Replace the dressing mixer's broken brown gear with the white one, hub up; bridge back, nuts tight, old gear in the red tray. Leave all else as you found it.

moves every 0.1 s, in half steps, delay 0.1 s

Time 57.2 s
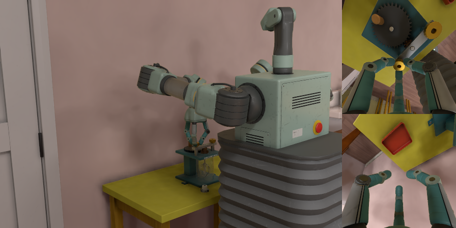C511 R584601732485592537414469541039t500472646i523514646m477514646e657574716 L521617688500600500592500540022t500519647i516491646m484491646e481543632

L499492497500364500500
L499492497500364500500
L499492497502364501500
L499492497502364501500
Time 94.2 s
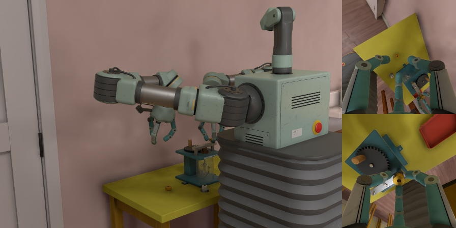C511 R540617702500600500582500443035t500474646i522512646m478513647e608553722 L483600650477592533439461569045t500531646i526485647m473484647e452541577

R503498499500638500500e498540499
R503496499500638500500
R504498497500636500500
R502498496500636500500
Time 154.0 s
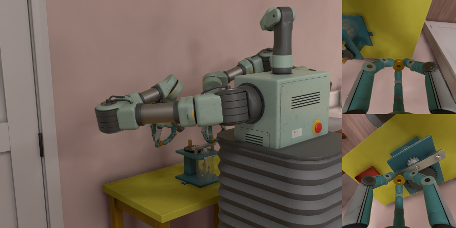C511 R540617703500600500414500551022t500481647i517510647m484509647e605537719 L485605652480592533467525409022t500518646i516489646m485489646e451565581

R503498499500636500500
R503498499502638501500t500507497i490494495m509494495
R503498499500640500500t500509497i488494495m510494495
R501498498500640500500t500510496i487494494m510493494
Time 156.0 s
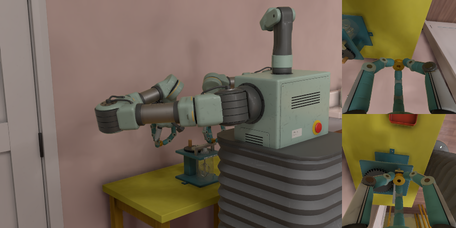C511 R540617703499600500516500401021t500481647i516510647m484509647e608558722 L485605652480592533467525409022t500518646i516489646m485489646e451565581

R503498499500640500500
R503498499500640500500
R503498499500638500500
R503498499500640500500
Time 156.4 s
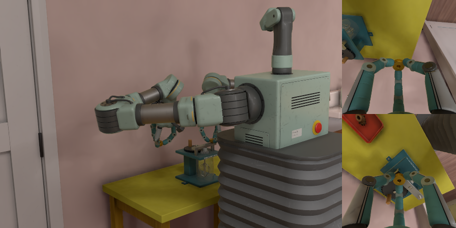C511 R540617703499600500438500421021t500482647i517510647m484510647e608565722 L485605652480592533467525409022t500518646i516489646m485489646e451565581

R503498499500640500500
R503498499500640500500
R504498497498630499500t500506497i491494496m509494495
R504498497500592500500t500502499i497498499m503498499
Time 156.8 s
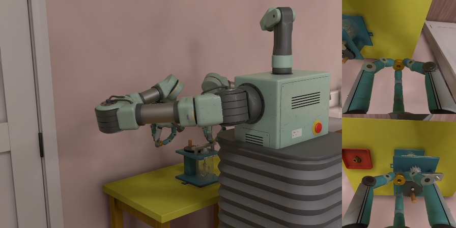C511 R540617703500600500400500502021t500482647i517510647m485510647e607573720 L485605652480592533467525409022t500518646i516489646m485489646e451565581

R502498496500540500500t500499500i500501500m499500500
R502498496500468500500t500498500i502501500m498501500
R502498496500412500500t500497500i503502500m497502500
R501498498500376500500t500496500i504502500m497502500
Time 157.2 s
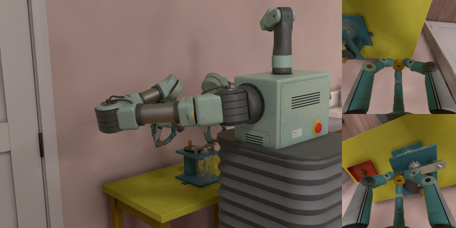C511 R540617702500600500400500509026t500480647i518511647m482511647e606574720 L485605652480592533467525409022t500518646i516489646m485489646e451565581

R501498498502364501500t500495500i504502500m495503500
R503498499502362501500
R503498499500362500500m498501500
R503496499500362500500m499500499
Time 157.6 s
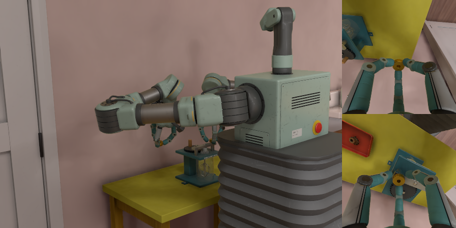C511 R540618702500600500430500428036t500474647i523513647m478514647e607566721 L485605652480592533467525409022t500518646i516489646m485489646e451565581

R501496498500362500500i500500499
R501496498500362500500
R501498498500362500500
R503498499502360501500
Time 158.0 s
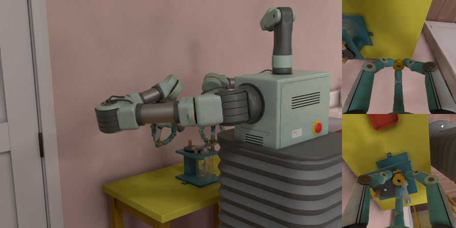C511 R540617702500600500495500400036t500474647i522513646m477513646e608561722 L485605652479592533467525409022t500518646i516489646m485489646e451565581

R503498499502360501500
R503496499500360500500
R503496499500362500500
R501496498500362500500
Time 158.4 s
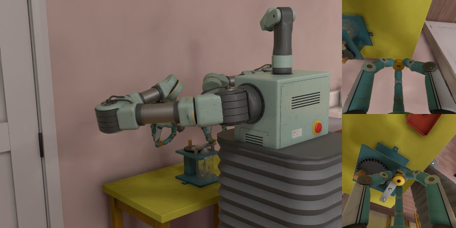C511 R540617702500600500570500429036t500474647i522513646m477513646e608555722 L485605652479592533467525409022t500518646i516489646m485489646e451565581

R501498498500362500500
R502498496500362500500
R503498499500362500500
R503498499502360501500
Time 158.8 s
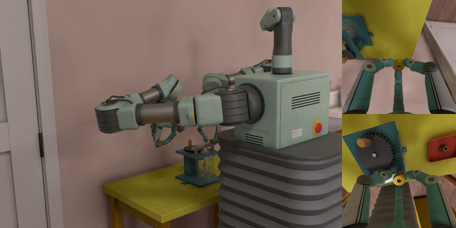C511 R540617702500600500600500502036t500474647i522513646m477513646e607549722 L485605652479592533467525409022t500518646i516489646m485489646e451565581

R503496499502360501500
R503496499500360500500
R503496499500362500500
R501498498500362500500
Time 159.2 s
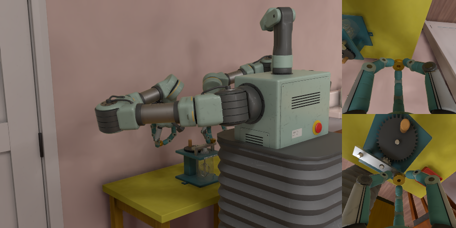C511 R540617702500600500566500575036t500474647i522513646m477513646e607544721 L485605652479592533467525409022t500518646i516489646m485489646e451565581

R501498498500362500500
R503498499500360500500
R503496499500360500500
R503498499500362500500
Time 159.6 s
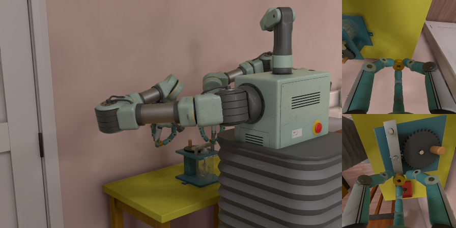C511 R540617702500600500490500599036t500474647i522513646m477513646e606540720 L485605652480592533467525409022t500518646i516489646m485489646e451565581

R502498496500362500500
R501498498500362500500
R501498498500368500500t500504500i497498500m503498500
R503496499502406501500t500505500i496498500m504498500
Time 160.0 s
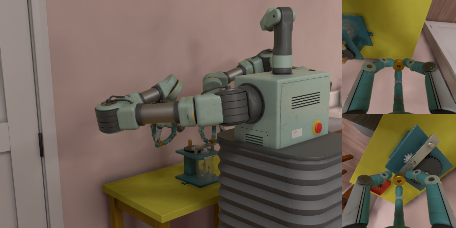C511 R540617702500600500420500560036t500474647i522513646m477513646e605537719 L485605652479592533467525409022t500518646i516489646m485489646e451565581

R503498499t500505500m504498500
Rt500505500i496498500m504498500
Rt500505500i496498500m504498500
Rt500501500i496498500m504498500
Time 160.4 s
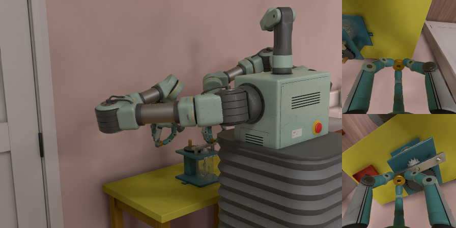C511 R540617702500600500406499533024t500480647i518510647m482511647e605536719 L485605652479592533467525409022t500518646i516489646m485489646e451565581

Rt500502499i499499500m501499500
Rt500505497i495497497m505497497
Rt500509496i491495495m509495495
Rt500510495i489494494m510494494
Rt500510496
R501496498i490495495
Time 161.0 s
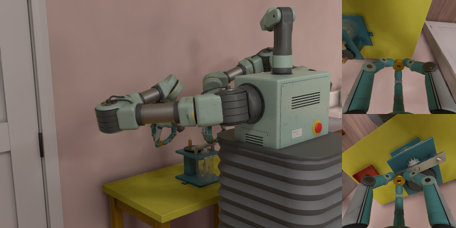C511 R540618702500600500406499533022t500481646i517509646m484510646e605536719 L485605652480592533467525409022t500518646i516489646m485489646e451565581

Rm509494496
R501494498
hold
R501496498500500500500
hold
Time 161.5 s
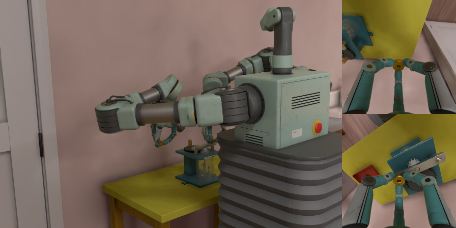C511 R540617702500600500406500533022t500481646i516510646m483510646e605536719 L485605652479592533467525409022t500518646i516489646m485489646e451565581

R501496498500518500500t500511495i489493494m512493494
R501496498500552500500i488493494m512492494
R501496498500582500500
R501496498500598500500i488493494
R503496499500604500500
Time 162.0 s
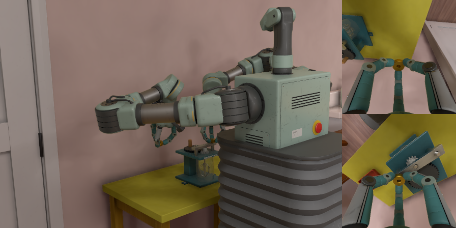C511 R540617702500600500416500554021t500481646i516509646m483509646e605536719 L485605652479592533467525409022t500518646i516489646m485489646e451565581

R503496499499604502500
R503496499499604502500
R503496499500604500500
R501496498500604500500
